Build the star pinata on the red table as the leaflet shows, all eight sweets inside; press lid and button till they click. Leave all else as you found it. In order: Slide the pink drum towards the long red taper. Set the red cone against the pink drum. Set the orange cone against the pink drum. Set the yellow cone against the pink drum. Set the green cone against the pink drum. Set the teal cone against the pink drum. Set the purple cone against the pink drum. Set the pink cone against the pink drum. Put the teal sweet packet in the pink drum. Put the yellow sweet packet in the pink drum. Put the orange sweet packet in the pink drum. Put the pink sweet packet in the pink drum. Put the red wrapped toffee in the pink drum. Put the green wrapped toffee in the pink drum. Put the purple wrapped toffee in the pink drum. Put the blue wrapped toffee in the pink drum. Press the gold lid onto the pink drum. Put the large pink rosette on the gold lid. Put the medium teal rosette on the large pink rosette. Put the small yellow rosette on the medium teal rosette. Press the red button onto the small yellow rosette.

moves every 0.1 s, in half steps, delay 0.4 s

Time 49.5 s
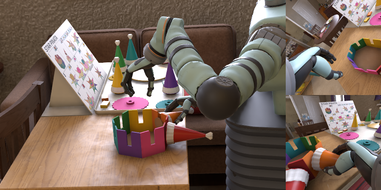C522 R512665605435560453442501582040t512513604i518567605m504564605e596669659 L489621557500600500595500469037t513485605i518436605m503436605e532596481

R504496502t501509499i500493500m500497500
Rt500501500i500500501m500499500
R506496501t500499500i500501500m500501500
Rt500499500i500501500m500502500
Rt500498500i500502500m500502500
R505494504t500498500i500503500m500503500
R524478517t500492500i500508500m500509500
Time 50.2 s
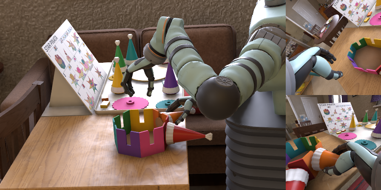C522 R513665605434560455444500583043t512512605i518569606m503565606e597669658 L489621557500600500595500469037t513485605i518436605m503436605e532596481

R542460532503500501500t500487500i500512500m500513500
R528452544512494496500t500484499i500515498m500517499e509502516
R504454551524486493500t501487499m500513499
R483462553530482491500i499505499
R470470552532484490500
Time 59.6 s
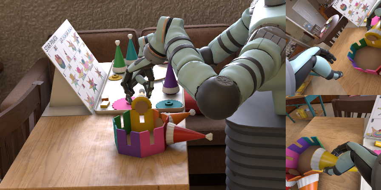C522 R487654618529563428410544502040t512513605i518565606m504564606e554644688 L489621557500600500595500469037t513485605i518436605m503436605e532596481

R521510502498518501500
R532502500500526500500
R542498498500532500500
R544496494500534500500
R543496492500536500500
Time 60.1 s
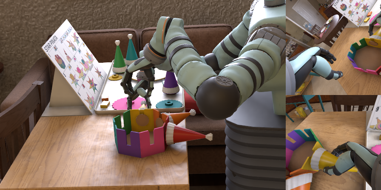C522 R488664618527562427410544504039t513513604i518565606m504564605e558649686 L489621557500600500595500469037t513485605i518436605m503436605e532596481

R543498488500536500500
R541498486500536500500
R541498482500536500500
R538498478500536500500
R537498477500536500500
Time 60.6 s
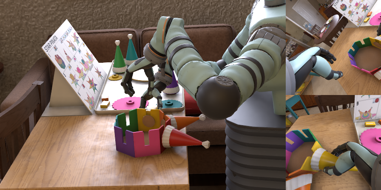C522 R497664617504563422415544531039t513513604i518565606m504564605e570657686 L489621557500600500595500469037t513485605i518436605m503436605e532596481

R536498475500536500500
R532498473500534500500
R528498473500530500500
R520498479500524500500
R514498485500518500500
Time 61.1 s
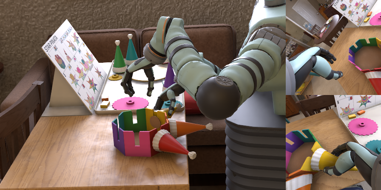C522 R507665612477562425431544558039t513513604i518565606m504564605e581665675 L489621557500600500595500469037t513485605i518436605m503436605e532596481

hold
hold
hold
hold
R504496502t502516498i499487498m500496499
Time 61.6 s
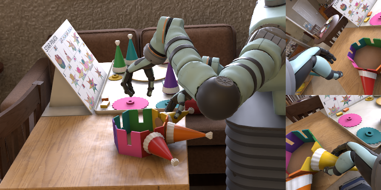C522 R512664606458562434448544573039t513513604i518565606m504564605e589668660 L489621557500600500595500469037t513485605i518436605m503436605e532596481

Rt501505500i500496500m500499500
Rt500499500i500501500m500501500
R503496501t500499500i500501500
Rt500499500i500502500m500502500
R506494505t500498500i500502500m500502500
R517478525t500495500i500505500m500506500
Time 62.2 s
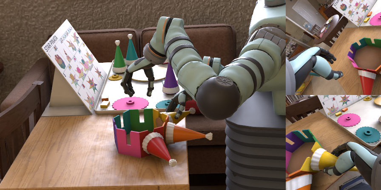C522 R512664606458562434448544574041t513511605i518566606m504564605e589668659 L489621557500600500595500469037t513485605i518436605m503436605e532596481

R524460545503500501500t500491500i500510500m500511500e516502499
R506456564512492499500t500487500i500514500m500515500e495498506
R480462580519484499500t500485499i500515499m500517500e471494518
R463472584523478498500e457490532
R455482582528476498500e443482561
R454486581529476499500e435468599
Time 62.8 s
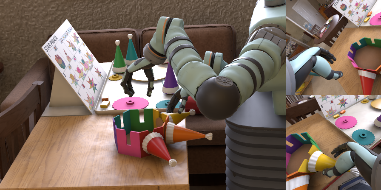C522 R515660611458562434448543574054t513506605i518573606m504571606e592669659 L489621557500600500595500469037t513485605i518436605m503436605e532596481

R457486578529478499500e443464600
R461486578529478499500e456464581
R464486574527476501500e469464570
R466488570527476501500e475462566
R467490569529478499500e482460561
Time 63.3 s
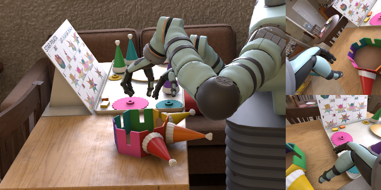C522 R506654633472577443434528570081t513491604i518588605m504588606e579664673 L489621557500600500595500469037t513485605i518436605m503436605e532596481

R469490570529478499500e485460556
R469488570528476498500
R470490569526476499500
R472490568527478501500
R473490567529478499500
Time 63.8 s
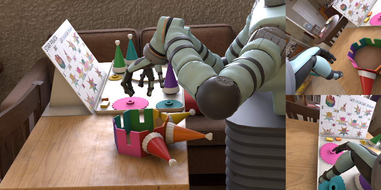C522 R496652654483590461420511559081t513491604i518588605m504588606e571654693 L489621557500600500595500469037t513485605i518436605m503436605e532596481

R473490567529476499500
R473490567527476501500
R475490569527478501500
R476490570527478501500
R477490569529476499500
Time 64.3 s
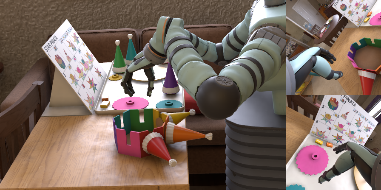C522 R487651673491598483409499541081t513491604i518588605m504588606e568644706 L489621558500600500595500469037t513485605i518436605m503436605e532596481

R477490569529476499500
R476490570529476499500
R477490572529476499500
R478490574527478501500
R479490575527478501500
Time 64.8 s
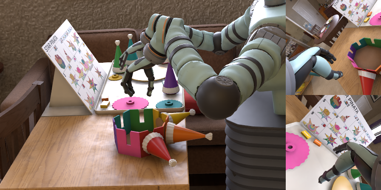C522 R480649693493599508402492518081t513491604i518588605m504588606e568635714 L489621558500600500595500469037t513485605i518436605m503436605e532596481

R479488578529476499500
R480490580529476499500
R480490584529476499500
R483490587527476501500
R486492585526478499500
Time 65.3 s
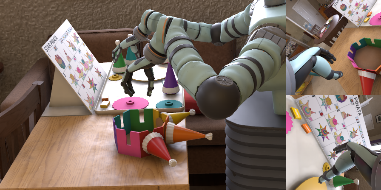C522 R473647714490594532401492493081t513491604i518588605m504588606e569627720 L489621558500600500595500469037t513485605i518436605m503436605e532596481

R492502569522484500500
R497512546513490501500
R502508523508494502500
hold
R503498498500500500500
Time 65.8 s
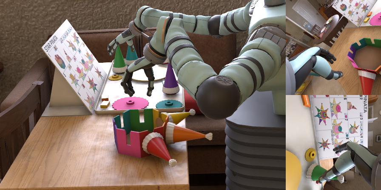C522 R467645738482584552405498470081t513491604i518588605m504588606e568620723 L489621558500600500595500469037t513485605i518436605m503436605e533596481

hold
hold
hold
hold
hold
R501496497
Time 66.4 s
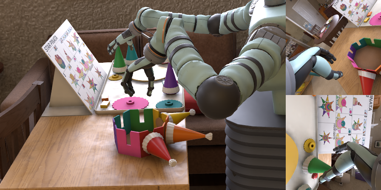C522 R466646745479580556406500465081t513491604i518588605m504588606e569620723 L489621558500600500595500469037t513485605i518436605m503436605e533596481

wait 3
R496526519t500509501i499495501m500495500
R490552538t500514501i499489501m500490500
R485562545t500514500i500488500m500489499
R485556542t500511500i500490500m500489500
R491538528t500511500i500491500m500488500
R496520515t500514500i500489500m500488500
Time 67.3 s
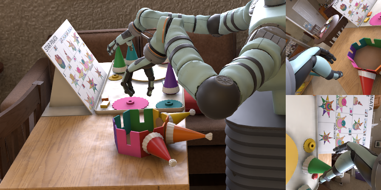C522 R466649746479580556406500465081t513493604i518586605m504587606e568620723 L489621558500600500595500469037t513485605i518436605m503436605e533596481

R499506506t500512500i500490500m500488500
R503500501t500499500i500501500m500494500
Rt501505499i500497499m500501499
Rt502512498i500494499m500500499
Rt502517497i500491499m500499499
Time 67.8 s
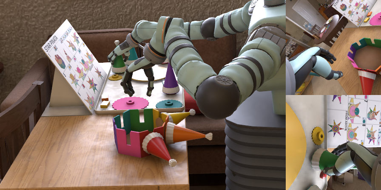C522 R462662756479580556406500465045t513512605i518569606m504569605e561622718 L489621558500600500595500469037t513485605i518436605m503436605e533596481

Rt502515497m500497499
Rt502516497i500489499m500495499
hold
R502494496
R503470486494502499500
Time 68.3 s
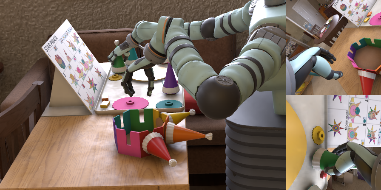C522 R462662756479580556406500465042t512514604i518569605m503567605e561622718 L489621558500600500595500469037t513485605i518436605m503436605e532596481

R507444471488506496500
R512436443480510492500
R515442419475512488500
R516452407472512488500
R515460402469514487500
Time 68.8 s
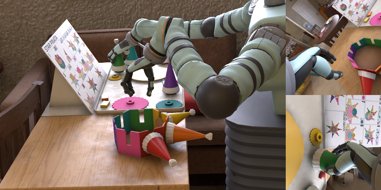C522 R462659754480582554406500466041t512514604i518569605m503566605e562621718 L489621558500600500595500469037t513485605i518436605m503436605e532596481

R515468402466514487500
R514474405466514487500
R514478405466514487500
R517482405466514487500
R517486408466514487500
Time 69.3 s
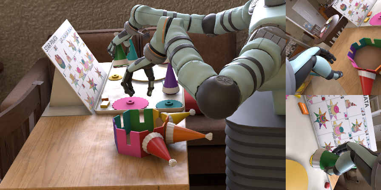C522 R466646730494594534403502477041t512514604i518569605m503566605e562618720 L489621558500600500595500469037t513485605i518436605m503436605e533596481

R515488409466514487500
R517490408468514486500
R518492410468514486500
R519494411466514487500
R519496411466514487500
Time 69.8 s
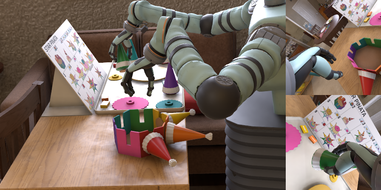C522 R470643704508600504401509489041t512514604i518569605m503566605e559618718 L489621558500600500595500469037t513485605i518436605m503436605e532596481

R519496411466514487500
R521496410466514487500
R522498409466514487500
R522498409468514488500
R523500406468514488500e495532475
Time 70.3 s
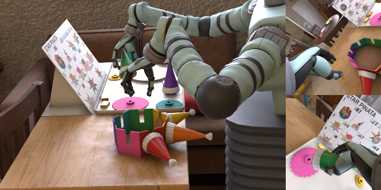C522 R475642678519594473402519498041t512514604i518569605m503566605e556619715 L489621558500600500595500469037t513485605i518436605m503436605e533596481

R526500404466512487500t503515498i499489499e494536470
R528498403466512487500e496536469
R529500402469514487500
R529502405473512489500
R528504410474510491500
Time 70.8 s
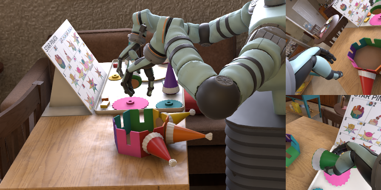C522 R480642652523579443405531504041t512514604i518569605m503566605e554625710 L489621558500600500595500469037t513485605i518436605m503436605e533596481

R522508429480508492500
R513510452487506495500t500515497
R507508475492504498500
hold
hold
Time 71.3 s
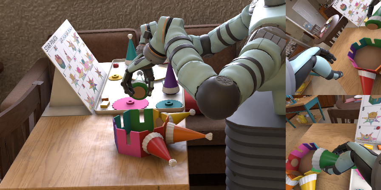C522 R487642625523559423409542504041t514514605i517569605m503566605e553634701 L489621557500600500595500469037t513485605i518436605m503436605e532596481

hold
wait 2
R504498502
R503498505
Rt499515497
hold
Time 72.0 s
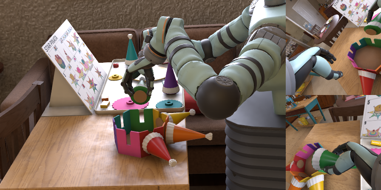C522 R488644620522555419410544505041t514514605i517569605m503566605e554638698 L489621557500600500595500469037t513485605i518436605m503436605e532596481

hold
R501508494497498499500t501519496i500486498m501494499
R498518487497494499500t502520496i500485498
R500518486i500484498m501493499
R502514489t502521495e503516483
R503512493
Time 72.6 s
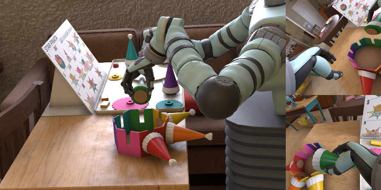C522 R488644621522554419410543504041t512514604i517569605m503566605e554638698 L489621557500600500595500469037t513485605i518436605m503436605e532596481

R503514498
R503522501
R501532502
R501542502
R503546501
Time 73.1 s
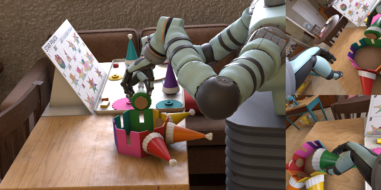C522 R488649618525553419410544502040t512514604i518568605m504566605e555641695 L489621557500600500595500469037t513485605i518436605m503436605e532596481

R503542501
R504536502500502500500
R511522502498508501500t503521495
R523510501498518501500
R533502499500526500500
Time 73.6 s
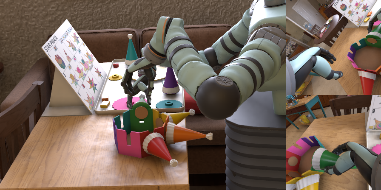C522 R488659618525553419410544501040t512515604i518568606m504566605e558646693 L489621557500600500595500469037t513485605i518436605m503436605e532596481

R541498496500532500500
R544498494500536500500e553538485
R544498489500536500500
R541496486500536500500
R540496484500536500500
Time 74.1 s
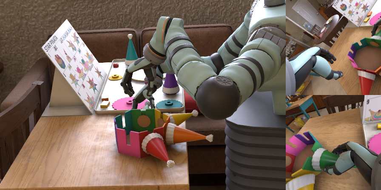C522 R492665617512553416411544515040t513515604i518568606m504566605e568653692 L489621557500600500595500469037t513485605i518436605m503436605e532596481

R540498480500536500500
R538498478500538500500
R536498475500538500500
R535498473500536500500
R531498471500534500500
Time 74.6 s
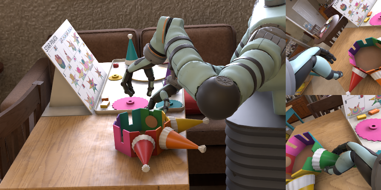C522 R502665614485553416420544542040t513515604i518568606m504566605e580661685 L489621557500600500595500469037t513485605i518436605m503436605e532596481

R526498475500532500500
R520498479500526500500
R514498485500518500500
R509498492
hold
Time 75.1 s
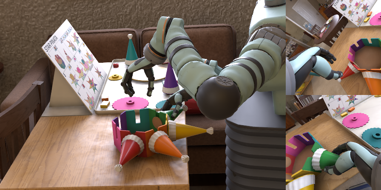C522 R510665608458553426439544566040t513515604i518568606m504566605e593669666 L489621557500600500595500469037t513485605i518436605m503436605e532596481

Rt504521495m499493498
hold
Rt503516497i499488498m500494499
R504496502t501505500i500496500m501498500
Rt499500500i500501500m501501500
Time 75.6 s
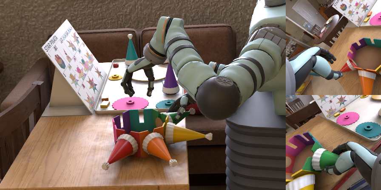C522 R512665605448552433449544574040t513515604i518568606m504566605e597669657 L489621557500600500595500469037t513485605i518436605m503436605e532596481

R504498502t499499500i500501500m500502500
Rt500499500i500502500m500502500
Rt500498500i500502500m500502500
R506494505t500493500i500506500m500505500
R520478525t500488500i500510500m500510500e513502508
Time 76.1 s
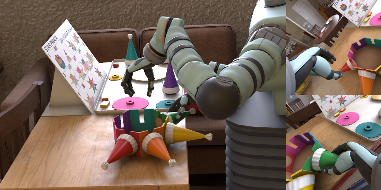C522 R513665605448553432449544574044t513512605i518570606m504567605e597669657 L489621557500600500595500469037t513485605i518436605m503436605e532596481

R531464549503500501500t500485500i500512500m500515500e520502515
R507464570510494498500t500485499i500513499m499515500e498500518
R472472585521486495500e464496522
R448480590527482493500i499502500e439490535
R441484590531482493500e419480569
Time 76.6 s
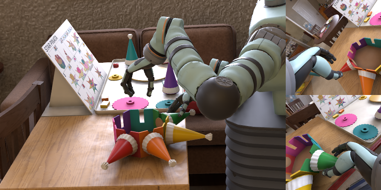C522 R515662608448553433449544574061t512503605i518579606m504575606e599670658 L489621557500600500595500469037t513485605i518436605m503436605e532596481

R442486589531482493500e418470589
R447488588531482493500i500501500e431466579
R450488586533480494500
R453488583533480494500
R456488581531480493500
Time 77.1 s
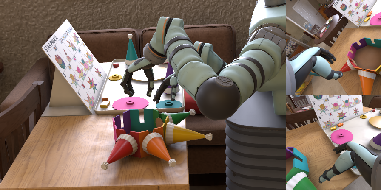C522 R505657632461570440440530574081t512491604i518587605m503588605e588668669 L489621557500600500595500469037t513485605i518436605m503436605e532596481

R459488582531482493500
R461488581531482493500
R464490581531480493500
R468490580533480494500
R470488579533482494500
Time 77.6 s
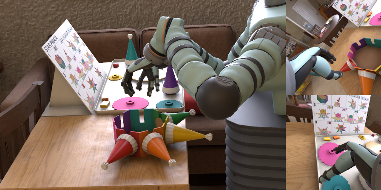C522 R492656655477588458428513568081t512491604i518588605m503588605e573658688 L489621557500600500595500469037t513485605i518436605m503436605e532596481

R470488579531482493500
R473490580531480493500
R475490580531480493500
R478490581531480493500
R478488581533480494500
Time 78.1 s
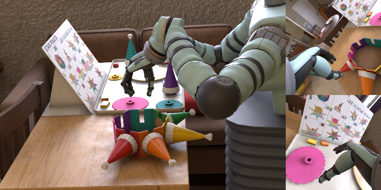C522 R482654678489598483417500555081t512491604i518588605m503588605e567646702 L489621558500600500595500469037t513485605i518436605m503436605e532596481

R481488581533480494500
R485490583531480493500
R486490585531480493500
R489490586533480494500
R491488589531480496500
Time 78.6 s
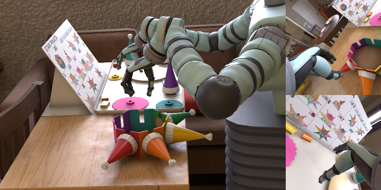C522 R475652704498599515407493535081t512491604i518588605m503588605e565633713 L489621558500600500595500469037t513485605i518436605m503436605e532596481

R495488591530482494500
R499490593531482493500
R505490599533480494500
R511490600533480494500e521468527
R518490600531480493500
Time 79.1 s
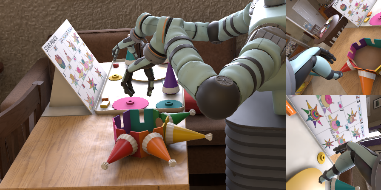C522 R472649727499591541402492516081t512491604i518588605m503588605e566626719 L489621558500600500595500469037t513485605i518436605m503436605e533596481

R523494596527482493500
R524502576521486495500
R518508551515492497500
R510506525507496500500
R505500507503498501500
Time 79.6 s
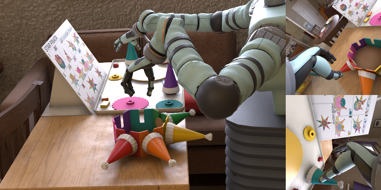C522 R474647755496576565400498496081t512491604i518588605m503588605e572617726 L489621558500600500595500469037t513485605i518436605m503436605e533596481

hold
hold
hold
hold
R501496497
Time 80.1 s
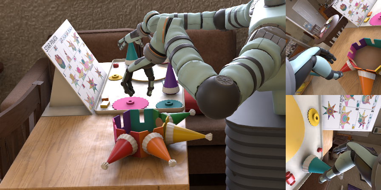C522 R477649765493569572401500490081t512491604i518588605m503588605e576616728 L489621558500600500595500469037t513485605i518436605m503436605e532596481

hold
R502496496
hold
R502496499
hold
R501508512t500508501i500495501m500495500
R498532536t500513501i500489501m500489500
R496548554t500513500i500488500m500489500
R495552557t500510500i500490500m500489500
